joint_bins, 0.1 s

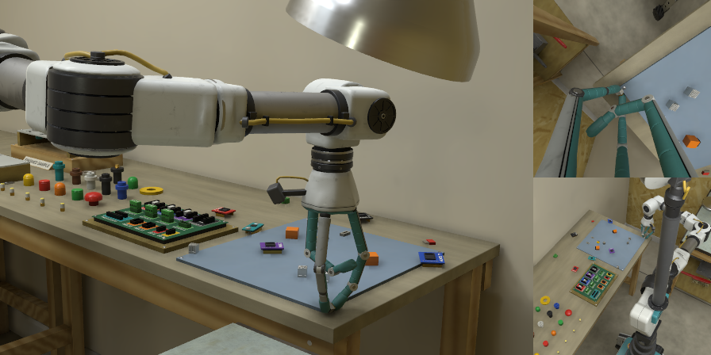R joints 105 103 -103 88 -93 87 140, 344 -649 9, 0 0 -100, 90 43 0, 33, tips 0 -11 200, -38 -22 123, -11 7 201. Torso joints 282. Base. Camera -448 -1244 418, 72 66 -22, 67 -74 2

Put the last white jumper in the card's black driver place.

128 128 129 128 128 129 128 26 128 128 128 128 128 128 128 128 128 128 128 128 128
